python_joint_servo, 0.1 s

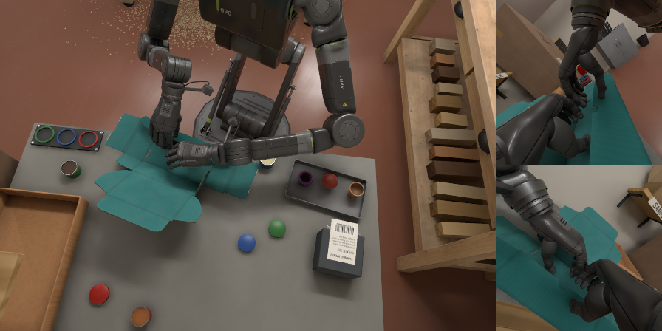R joints 26 14 -42 123 -1 -92 37, 434 -45 48, 17 3 -98, 97 15 17, 29, tips 15 27 124, 21 72 126, 4 71 125, -12 71 122, -27 73 109. L joints 51 38 -67 98 86 -31 -32, 472 7 27, 16 -40 -90, -31 85 -43, 33, tips 17 -24 124, 21 -72 125, 4 -72 125, -12 -73 121, -27 -75 109. Torso joints 282. Base. Camera 776 340 1009, -36 -13 -92, -44 90 4
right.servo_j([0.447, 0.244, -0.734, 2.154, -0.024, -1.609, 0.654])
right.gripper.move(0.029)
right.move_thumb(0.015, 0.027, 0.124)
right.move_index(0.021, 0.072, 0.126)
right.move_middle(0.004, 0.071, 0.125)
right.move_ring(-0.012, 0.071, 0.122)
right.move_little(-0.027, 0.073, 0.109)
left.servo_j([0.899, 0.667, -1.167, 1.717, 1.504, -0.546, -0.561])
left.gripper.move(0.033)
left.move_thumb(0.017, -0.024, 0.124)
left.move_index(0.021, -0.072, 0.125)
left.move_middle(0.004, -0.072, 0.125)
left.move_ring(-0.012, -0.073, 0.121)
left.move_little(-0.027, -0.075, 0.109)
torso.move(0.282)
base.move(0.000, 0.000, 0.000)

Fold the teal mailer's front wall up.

right.servo_j([0.447, 0.237, -0.737, 2.214, -0.010, -1.682, 0.641])
right.gripper.move(0.017)
right.move_thumb(0.015, 0.028, 0.124)
right.move_index(0.021, 0.059, 0.126)
right.move_middle(0.004, 0.059, 0.125)
right.move_ring(-0.012, 0.059, 0.122)
right.move_little(-0.027, 0.062, 0.109)
left.servo_j([0.879, 0.667, -1.177, 1.710, 1.502, -0.538, -0.577])
left.gripper.move(0.064)
left.move_thumb(0.020, 0.007, 0.124)
left.move_index(0.021, -0.073, 0.125)
left.move_ring(-0.013, -0.073, 0.121)
